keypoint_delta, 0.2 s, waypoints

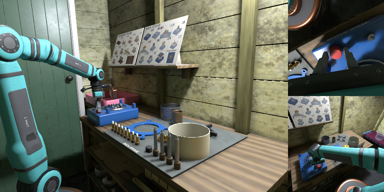R -305 294 1165, 0 100 0, -39 0 92, 42. Camera 391, -1 18 98, 100 4 0

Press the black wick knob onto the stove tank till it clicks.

R504467494503500501498500499
